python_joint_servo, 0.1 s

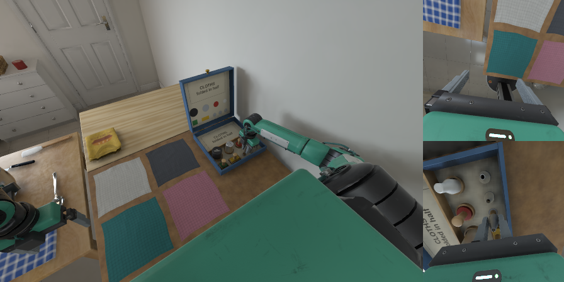R joints 15 53 -25 86 -125 81 -79, 514 -513 841, 0 0 -100, -100 1 0, 23. L joints 35 49 -37 132 68 -114 62, 418 254 1076, 0 0 -100, 1 -100 0, 110. Torso joints 788. Base. Head -31 49. Camera 121 -42 1577, 56 -34 -75, -52 -85 0
right.servo_j([0.254, 0.931, -0.433, 1.492, -2.181, 1.420, -1.375])
right.gripper.move(0.023)
left.servo_j([0.612, 0.861, -0.650, 2.308, 1.181, -1.997, 1.085])
left.gripper.move(0.110)
torso.move(0.788)
base.move(0.000, 0.000, 0.000)
head.move(-0.548, 0.848)

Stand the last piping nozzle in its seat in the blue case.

right.servo_j([0.253, 0.922, -0.441, 1.477, -2.190, 1.404, -1.378])
right.gripper.move(0.021)
